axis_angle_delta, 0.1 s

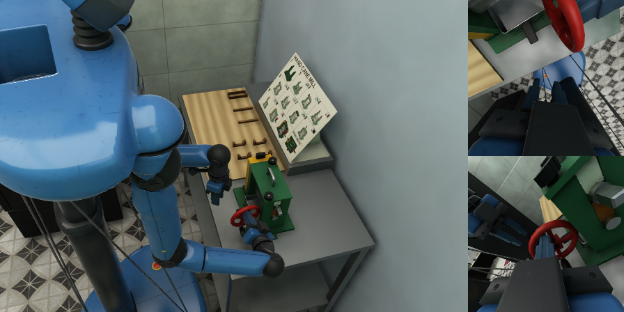R 390 -116 141, 10 97 -22, 82 -20 -54, 0. L 319 -14 152, 0 0 -100, -70 -72 0, 26. Base. Camera -12 -751 1253, 31 60 -73, 91 -40 6

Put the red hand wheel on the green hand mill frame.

right position: 0.0 0.0 0.1; rotation: 0.96 -0.27 -0.01 0.1; gripper: 0.0
left position: 0.0 0.0 0.0; rotation: 0.59 0.25 0.77 0.1
base: 0.0 0.0 0.0
